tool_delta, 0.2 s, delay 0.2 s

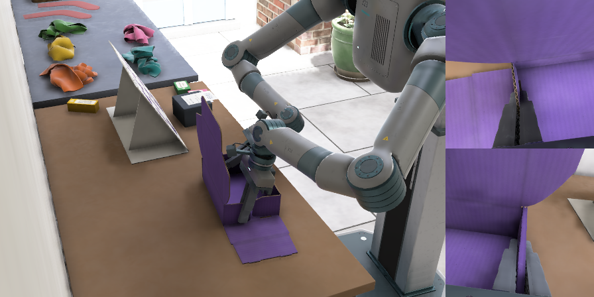R -22 927 1402, -84 50 -23, -26 0 97, 9. L 42 938 1176, -26 96 -7, -27 0 96, 2. Base. Camera 959, -1 52 85, 100 1 0

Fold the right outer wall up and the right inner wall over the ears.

R500500502498500501495 L495499512500499501520 B500500500
